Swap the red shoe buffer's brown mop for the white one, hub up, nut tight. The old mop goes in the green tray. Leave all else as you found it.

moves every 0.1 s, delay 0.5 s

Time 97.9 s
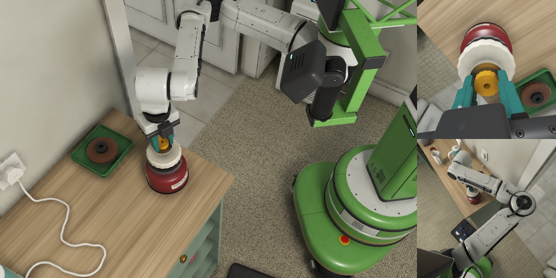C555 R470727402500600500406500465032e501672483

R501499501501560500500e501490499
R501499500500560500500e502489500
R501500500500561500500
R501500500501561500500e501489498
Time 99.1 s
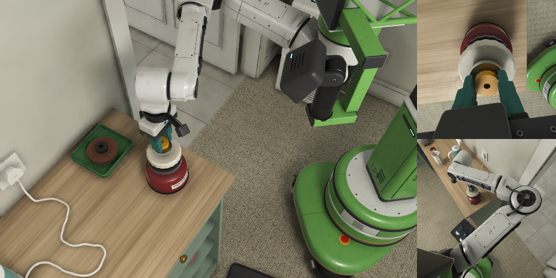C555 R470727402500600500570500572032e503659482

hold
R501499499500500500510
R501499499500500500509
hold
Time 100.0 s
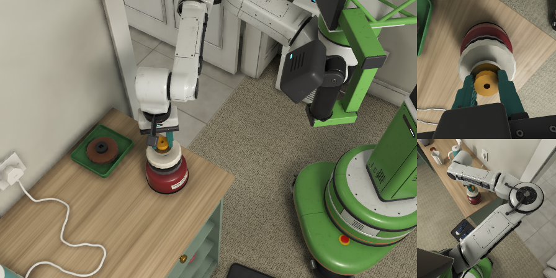C555 R470727402500600500599500514032e503656481

R500500500500446500500
R500499500500440500500
R500499500500439500500e498510501
R500500500500439500500
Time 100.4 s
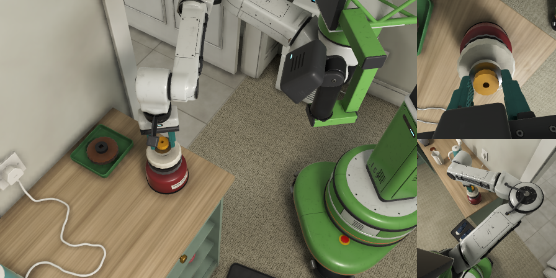C555 R470727402500600500599500516041e503657481

R500500500500440500500
R500500500501440500500e498509500
R500500500501439500500
R500499500500439500500e498509499
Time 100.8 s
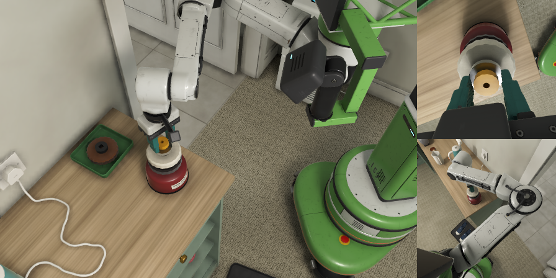C555 R470727402500600500567501574041e503660482

R500500500500439499500
R500500500500439500500e499507500
R501500500500439500500
R501499500500440500500e499506500
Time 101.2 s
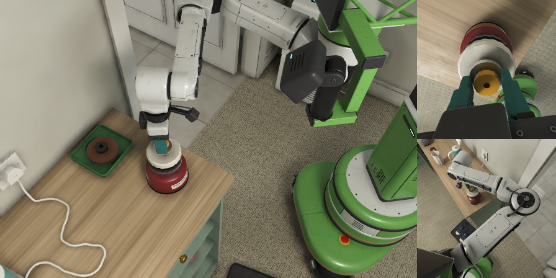C555 R470727402500600500473500596041e502666482

R500500500500440500500
R500500500500439500500e499508500
R500500500500439500500
R500499500500439500500e499505499
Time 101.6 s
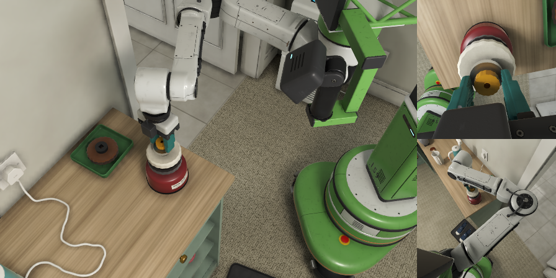C555 R470727402500600500408500538041e501670483

R500499500500439500500
R500500500500439500500e500506501
R500500500500440500500
R501499500500440500500e500503500
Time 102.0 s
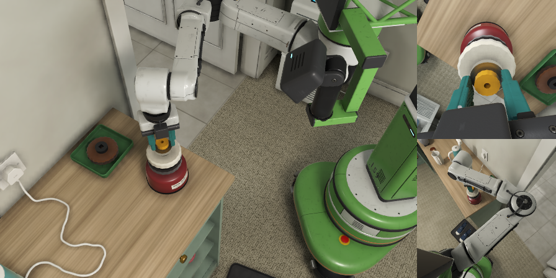C555 R470727402500600500412500452041e501673483

R501500500500453500460
R500500500500476500500
hold
hold
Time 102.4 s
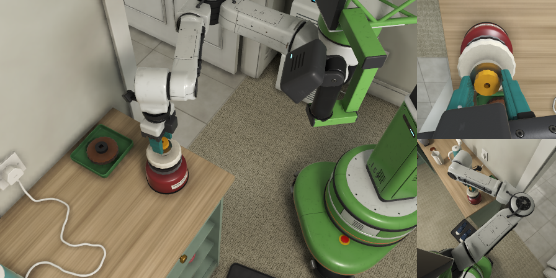C555 R470727402500600500483500401041e501676483

hold
hold
R500500500500513500500
R500500500500537500500
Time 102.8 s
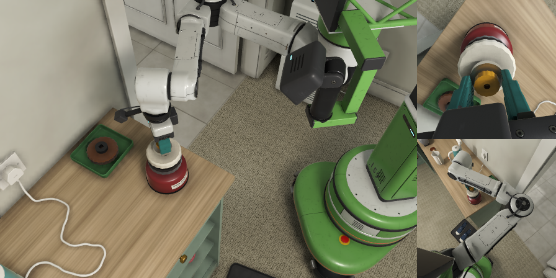C555 R470727402500600500537500407041e500677482

R500500500500555501500e501495502
R500500500500560501500
R500500500500560500500e501492501
R500500500500561500500
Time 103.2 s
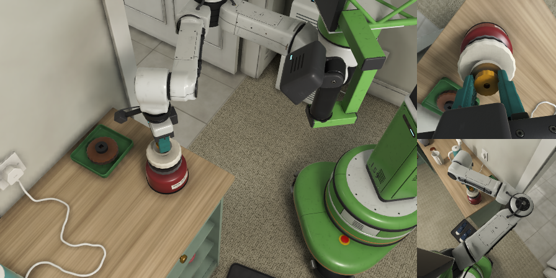C555 R470727402500600500537500407033e500677482

R501500500500561500500e501492500
R501500500500561500500
R501500500500561500500e501492500
R501500500500561500500
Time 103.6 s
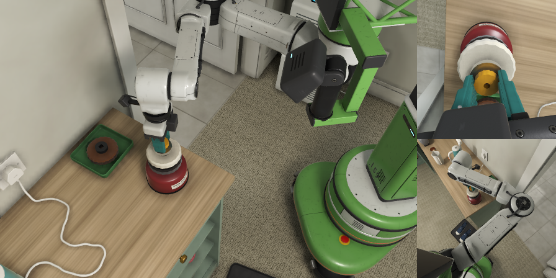C555 R470727402500600500459500409033e501674483

R501500500500560500500e501491500
R501500500500560500500
R501500500500561500500
R501500500500561500500e501489498
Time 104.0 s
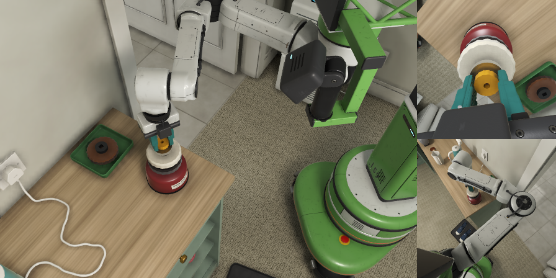C555 R470727402500600500403500476033e501671483

R501500500500561500500
R501500500500561500500
R501500500501560500500e501489498
R501500500501560500500
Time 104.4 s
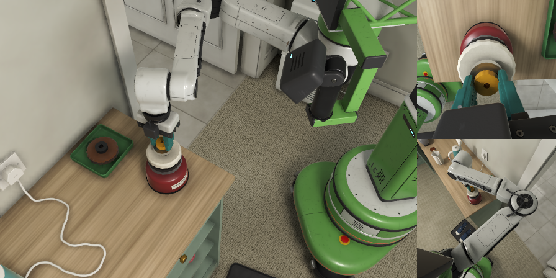C555 R470727402500600500420500560033e501668483

R501500500500561500500
R501500500500561500500e502488498
R501500500501561500500
R501500500500561500500
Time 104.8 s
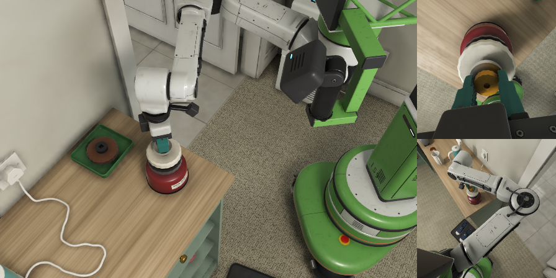C555 R470727402500600499498501600033e502664482

R501500500500547500500e501491497
R501500500500523500500
hold
hold
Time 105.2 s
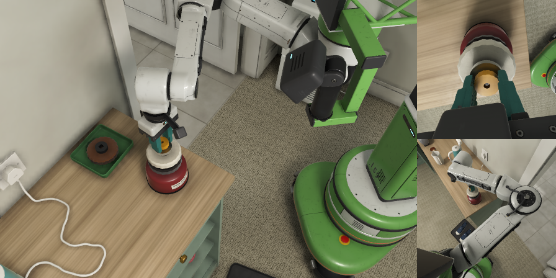C555 R470727402500600500577500564033e503659482

R501500500500500500510
R501500500500500500508
hold
hold
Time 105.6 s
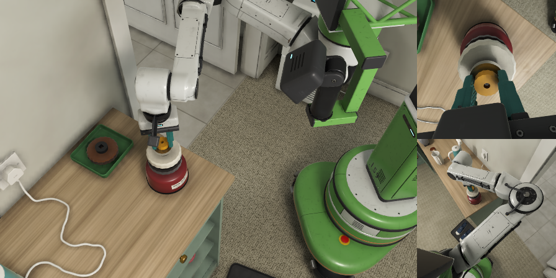C555 R470727402500600500599500515033e503657481

R500499500500495500500
R500499500500474500500
R500500500500452500500e498509501
R500500500500442500500
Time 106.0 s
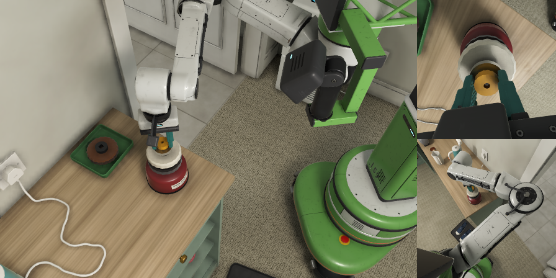C555 R470727402500600500599500515034e503657481

R500499500500440500500e498510501
R500500500500439500500
R500500500500439500500e498510500
R500500500500439500500
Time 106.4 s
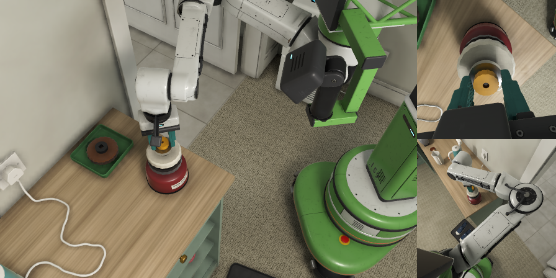C555 R470727402500600500592500539041e503659482

R500499500500440500500e498508499
R500500500501440500500
R500500500501439500500
R500500500500439500500e499507500
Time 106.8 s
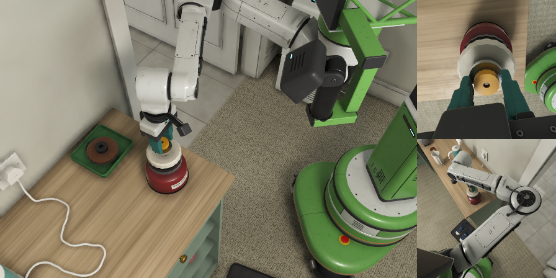C555 R470728402500600500527500596041e502664482

R500499500500439500500
R501499500500439500500
R501500500500439500500e499508500
R500500500500440500500
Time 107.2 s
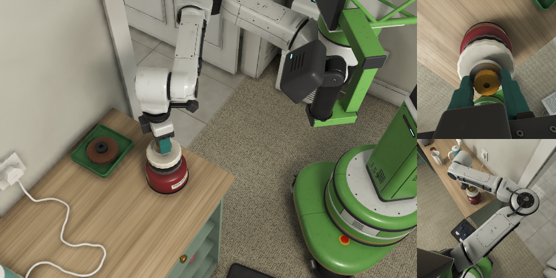C555 R470728402500600500442500581041e501668483

R500500500501440500500e499507500
R500500500500439500500e499505499
R500499500500439500500
R500500500500439500500
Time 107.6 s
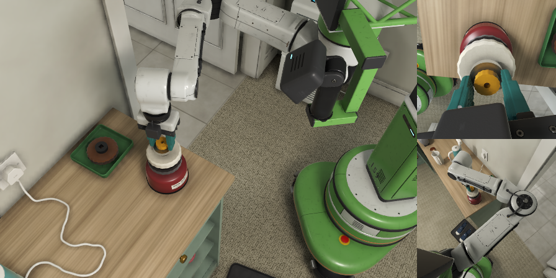C555 R470727402500600500401500516041e501671483

R500500500500439500500e500506501
R500500500500439500500
R501500500500444500460
R501500500500464500500e500502500
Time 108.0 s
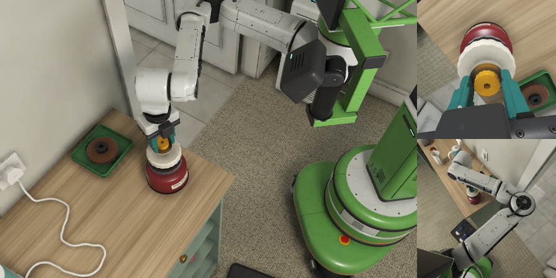C555 R470727402500600500434500425041e501674483

R500499500
hold
hold
R500500500500500500500
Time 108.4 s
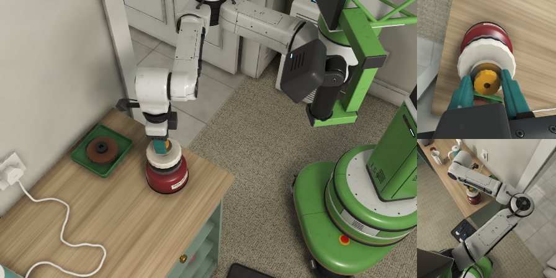C555 R470727402500600500507500400041e501676483

R500500500500504500500
R500500500500525500500
R500500500500548500500e500494499
R500500500500558500500
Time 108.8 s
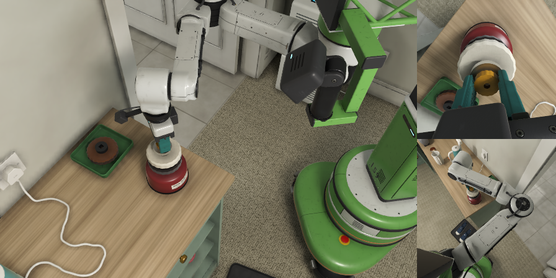C555 R470727402500600500538500407033e501677483

R500500500500560500500
R500500500500561500500e501493501
R500500500500561500500
R500500500500561500500
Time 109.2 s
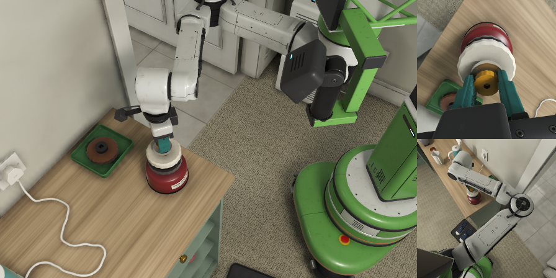C555 R470727402500600500514500401033e501676483

R500500500500561500500e501494501
R500500500500561500500
R501500501500561500500e501492500
R501500501500561500500
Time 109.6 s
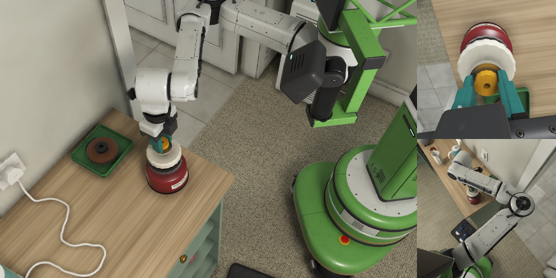C555 R470727402500600500440500420033e501674483

R501500501500561500500e502490501
R501500500500560500500
R501500500501560500500
R501500500501561500500e501490499
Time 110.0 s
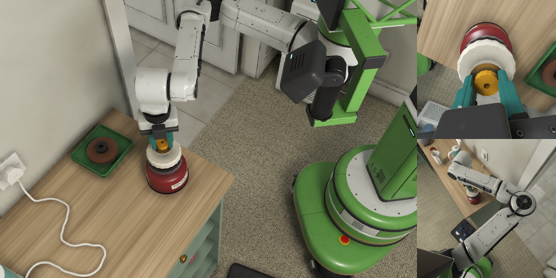C555 R470727402500600500400500508033e501671483

R501500500501561500500
R501500501501561500500e502489500
R501500500501561500500
R501500500501561500500e502487499
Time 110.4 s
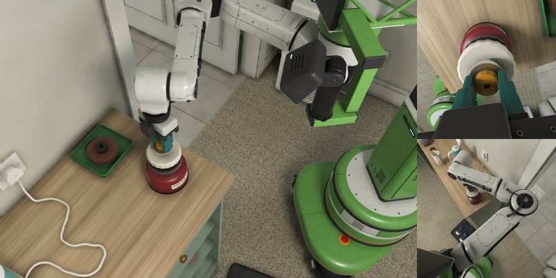C555 R470728402500600500444501583033e502667483

R501500500500560500500
R501500500500560500500e502487497
R501500500500557500500
R501500500500536500500
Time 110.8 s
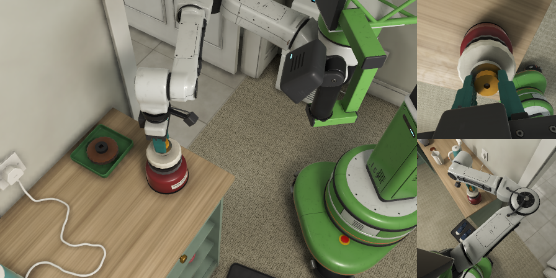C555 R470728402500600499530501595033e502663482

R501500500500513500500
hold
R501500500500500500500
hold
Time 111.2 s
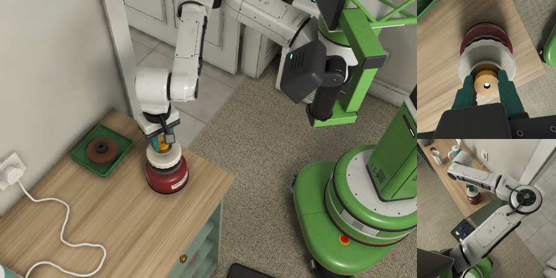C555 R470728402500600500593500537033e503658482

R501500500500500500510
R501500500500500500508
hold
R500500500500499500500
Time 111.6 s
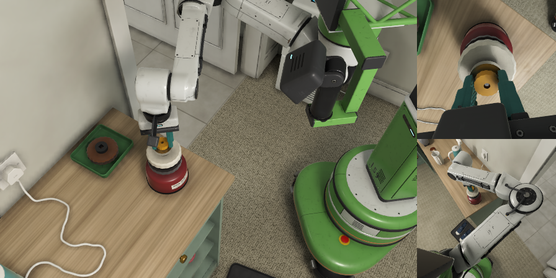C555 R470728402500600500599500515033e503657481

R500500500500495500500
R500499500500475500500
R500499500500453500500e498507500
R500500500500443500500
R500500500500441500500e498510501
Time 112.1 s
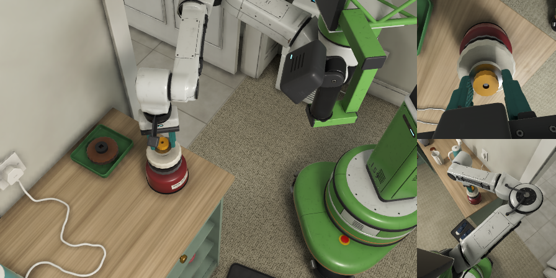C555 R470728402500600500599500515043e503658481

R500500500500440500500
R500499500500440500500e498509500
R500499500500441500500
R500500500500441500500e498509499
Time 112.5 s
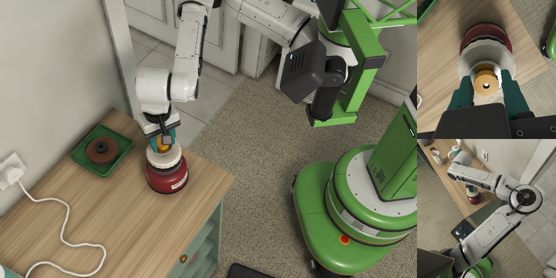C555 R470728402500600500575500566041e503661482

R500500500501440500500
R500500500500440500500e498507498
R500499500500440500500
R500500500500441500500
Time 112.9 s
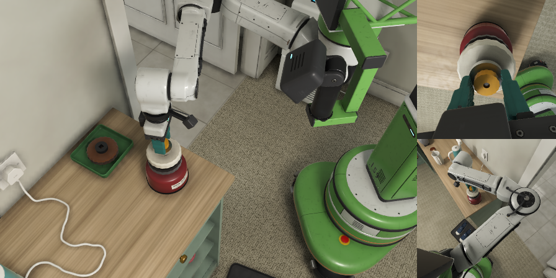C555 R470728402500600499496501600041e502665483

R501500500500441500500e499507500
R501500500500440500500
R500499500500440500500e499505499
R500500500500440500500
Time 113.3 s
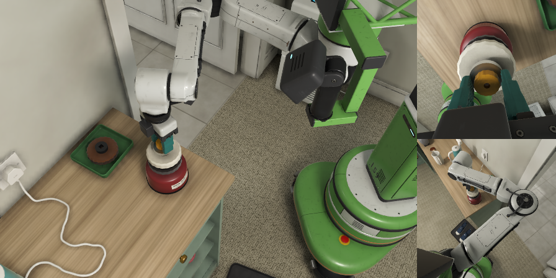C555 R470728402500600500420500560041e501669483

R500499500500440500500e499505499
R500500500500441500500
R500500500500441500500e499505499
R501500500500440500500
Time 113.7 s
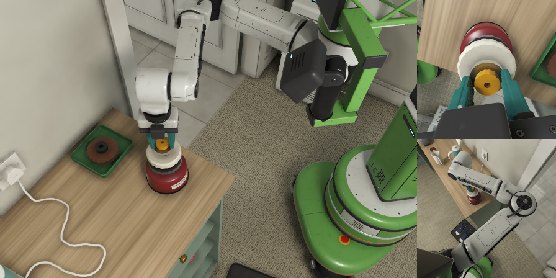C555 R470728402500600500403500477041e501672483

R500499500500440500500e500506501
R500500500500440500500
R500500500500440500500e500503500
R501500500500441500500
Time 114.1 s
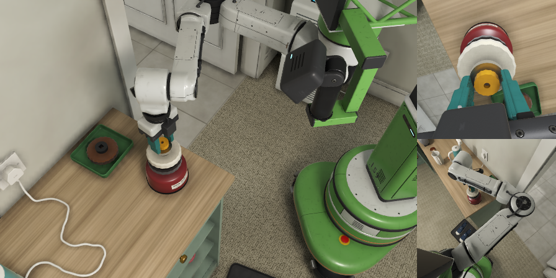C555 R470728402500600500456500410041e501675483

R500499500500441500500
R500499499500444500460e499504499
R500500500500465500500
R501500500500487500500
